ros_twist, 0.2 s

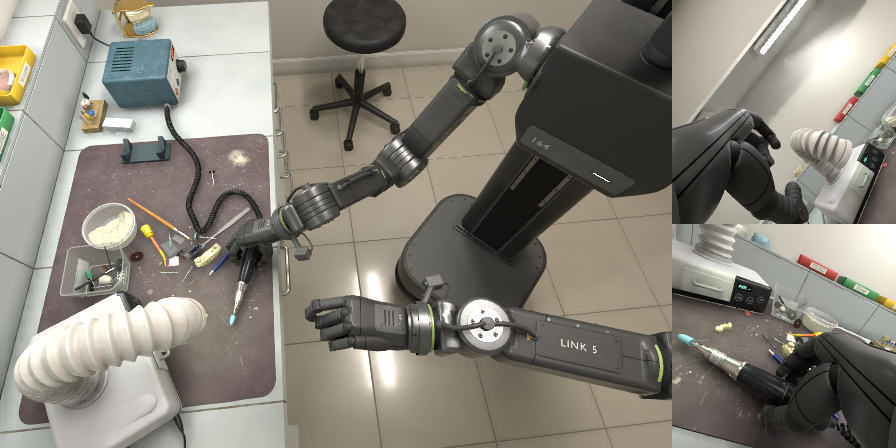R 613 -386 18, 41 -1 -91, 52 -82 24, 33, tips 13 17 104, 18 63 105, 3 62 105, -10 63 103, -23 64 92. L 648 -159 227, 56 -53 -63, -27 60 -75, 25, tips 13 -13 91, 13 -66 91, 5 -36 63, -9 -34 55, -18 -33 50. Camera 720 -81 753, -35 -27 -90, -63 78 1

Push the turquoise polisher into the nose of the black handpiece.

right_twist: {linear: {x: -0.001, y: -0.001, z: 0.019}, angular: {x: 0.00, y: 0.00, z: 0.00}}
right_gripper: {position: 0.038}
right_thumb: {thumb_x: -0.001, thumb_y: -0.012, thumb_z: 0.000}
right_index: {index_x: 0.000, index_y: 0.009, index_z: 0.000}
right_middle: {middle_x: 0.000, middle_y: 0.012, middle_z: 0.000}
right_ring: {ring_x: 0.000, ring_y: 0.010, ring_z: 0.000}
right_little: {little_x: 0.000, little_y: 0.013, little_z: 0.000}
left_twist: {linear: {x: 0.000, y: 0.000, z: 0.000}, angular: {x: 0.00, y: 0.00, z: 0.00}}
left_gripper: {position: 0.025}
left_thumb: {thumb_x: 0.000, thumb_y: 0.000, thumb_z: 0.000}
left_index: {index_x: 0.000, index_y: 0.000, index_z: 0.000}
left_middle: {middle_x: 0.000, middle_y: 0.000, middle_z: 0.000}
left_ring: {ring_x: 0.000, ring_y: 0.000, ring_z: 0.000}
left_little: {little_x: 0.000, little_y: 0.000, little_z: 0.000}
